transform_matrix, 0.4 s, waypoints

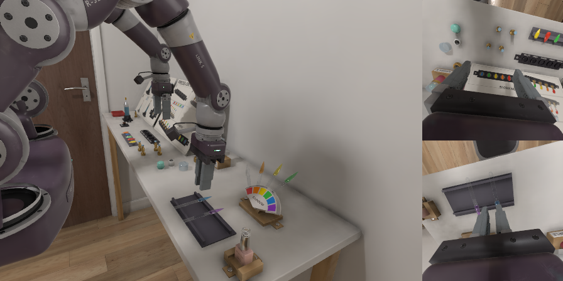R 437 -105 926, -8 2 -100, 2 100 2, 18. L 472 307 1016, 0 0 -100, 0 100 0, 94. Base. Camera 178 -574 1231, 48 81 -33, 86 -50 4
right matrix: -0.996 0.025 -0.083 0.437 0.023 1.000 0.018 -0.105 0.083 0.016 -0.996 0.926; gripper: 0.018
left matrix: -1.000 0.000 -0.002 0.472 0.000 1.000 0.000 0.307 0.002 0.000 -1.000 1.016; gripper: 0.094
base: 0.000 0.000 0.000

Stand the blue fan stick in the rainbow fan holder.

right matrix: -0.964 -0.021 -0.264 0.414 -0.019 1.000 -0.009 -0.089 0.264 -0.004 -0.965 0.892
left matrix: -1.000 0.000 -0.001 0.472 0.000 1.000 0.000 0.307 0.001 0.000 -1.000 1.016
